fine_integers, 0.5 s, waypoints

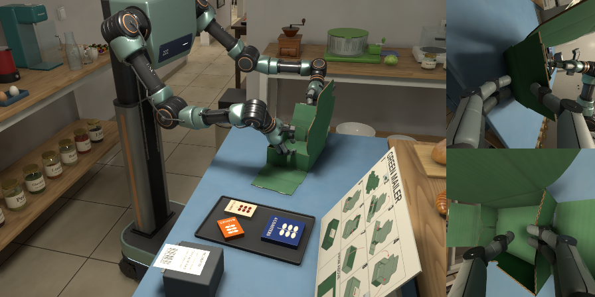R 633 -79 82, 35 61 -71, 13 -78 -61, 20, tips 0 -19 146, 12 18 147, -12 18 147. L 631 195 98, 17 -84 -51, -30 -54 79, 32, tips 0 25 146, 12 -24 147, -12 -24 147. Base. Camera 979 -1244 734, -41 77 -48, 89 46 -3
63293,-7888,8201,-24153,1,-4951,1978,0,-1895,14563,1151,1810,14655,-1152,1775,14658,63150,19532,9816,21203,-2245,3584,3177,0,2494,14562,1151,-2398,14684,-1152,-2388,14653,0,0,0

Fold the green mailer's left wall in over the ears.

63140,-7953,7462,-24140,67,-4789,2924,0,-1907,14514,1151,3173,14950,-1152,2381,14821,64625,12456,9963,21300,-2267,3556,5251,0,4086,14453,1151,-3433,14691,-1152,-3418,14661,0,-6,0
